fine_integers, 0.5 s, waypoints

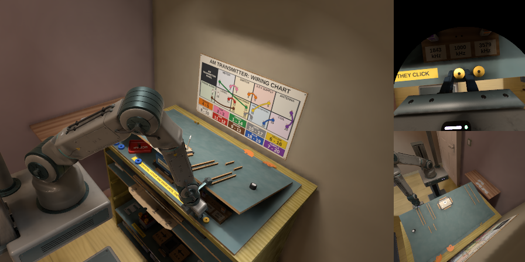R 449 -275 842, 33 0 -94, 2 -100 0, 25. Base. Camera -61 -739 1700, 59 58 -56, 73 -68 7
44931,-27545,84164,-30955,-301,-5247,2484,0,0,0

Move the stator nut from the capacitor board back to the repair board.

44938,-27535,84151,-30954,-299,-5243,3984,0,-1,3
